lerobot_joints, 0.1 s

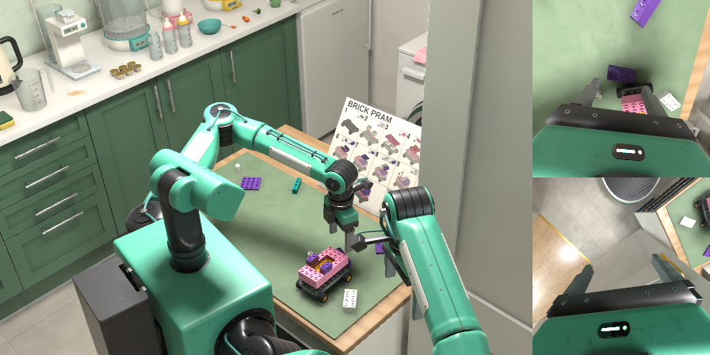R joints 134 65 -92 125 -52 108 -96, 364 -293 352, 0 0 -100, 30 96 0, 110. L joints 102 37 -105 107 97 -80 -122, 551 143 91, -1 0 -100, -17 -98 0, 78. Torso joints 644. Base. Camera -309 -966 1314, 41 70 -58, 83 -55 -8
{"right_j1.pos": 133.6, "right_j2.pos": 64.9, "right_j3.pos": -92.1, "right_j4.pos": 125.4, "right_j5.pos": -52.2, "right_j6.pos": 108.5, "right_j7.pos": -96.3, "right_grip.pos": 100, "left_j1.pos": 101.5, "left_j2.pos": 36.9, "left_j3.pos": -105.0, "left_j4.pos": 106.9, "left_j5.pos": 97.1, "left_j6.pos": -80.0, "left_j7.pos": -122.0, "left_grip.pos": 71, "t1.pos": 643.8, "forward.pos": 0.0, "left.pos": 0.0, "turn_left.pos": 0.0}

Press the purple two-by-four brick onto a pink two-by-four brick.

{"right_j1.pos": 133.7, "right_j2.pos": 64.9, "right_j3.pos": -92.0, "right_j4.pos": 125.3, "right_j5.pos": -52.1, "right_j6.pos": 108.6, "right_j7.pos": -96.3, "right_grip.pos": 100, "left_j1.pos": 99.4, "left_j2.pos": 36.6, "left_j3.pos": -106.7, "left_j4.pos": 106.9, "left_j5.pos": 94.1, "left_j6.pos": -77.4, "left_j7.pos": -122.1, "left_grip.pos": 71, "t1.pos": 642.8, "forward.pos": 0.1, "left.pos": -0.1, "turn_left.pos": 0.0}
